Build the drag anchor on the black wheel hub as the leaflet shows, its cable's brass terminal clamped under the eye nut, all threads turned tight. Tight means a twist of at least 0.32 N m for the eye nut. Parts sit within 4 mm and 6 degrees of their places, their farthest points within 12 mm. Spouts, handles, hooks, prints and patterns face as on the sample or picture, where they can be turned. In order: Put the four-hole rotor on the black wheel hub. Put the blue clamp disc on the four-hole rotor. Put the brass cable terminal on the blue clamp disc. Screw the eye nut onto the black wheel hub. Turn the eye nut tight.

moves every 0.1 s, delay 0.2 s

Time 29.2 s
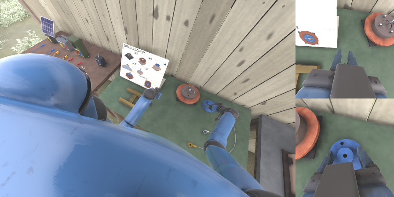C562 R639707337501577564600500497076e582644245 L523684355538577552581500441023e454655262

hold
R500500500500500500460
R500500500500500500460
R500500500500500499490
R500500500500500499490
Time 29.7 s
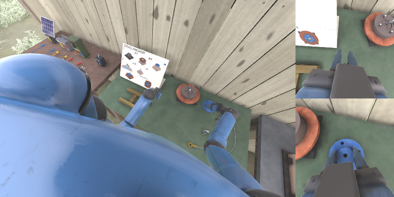C562 R639707337501577564600500498051e583644245 L523684355538577552581500441023e454655262

R500500500500500500490
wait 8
R501500501
hold
hold
hold
R500484500
R500468501
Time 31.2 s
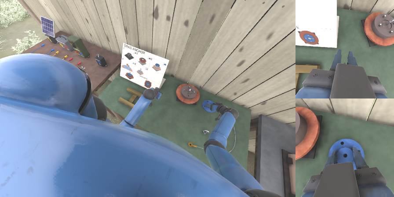C562 R639707337501577564600500498051e583644245 L523684355538577552581500441023e454655262

R496459504501501499500
R489457506501502499500
R480459512501504500500
R472461519500506500500
R466467523500507500500
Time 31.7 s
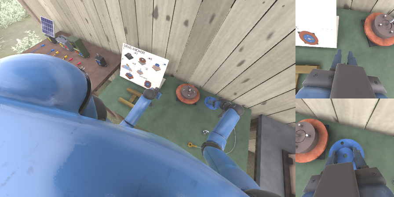C562 R636690339503577564600500495051e579646243 L523684355538577552581500441023e453655262

R463471525500508500500
R460476526500509500500
R459478527501509500500
R458483527501509500500
R458488527501509500500
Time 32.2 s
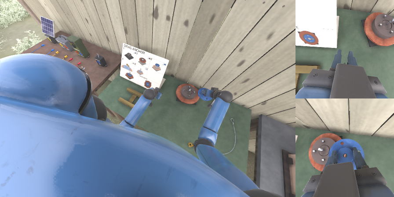C562 R616675352513578561598500479051e571646247 L523684355538577552581500441023e453655262

R460497525502509500500
R464505523502508500500
R476513514
R489516506500502501500
R497510500
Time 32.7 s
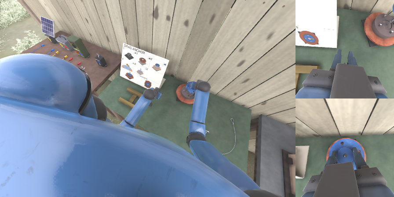C562 R595674367523576560593500464051e562645255 L523684355538577552581500441023e454655262

R500501498501500500500
hold
hold
hold
hold
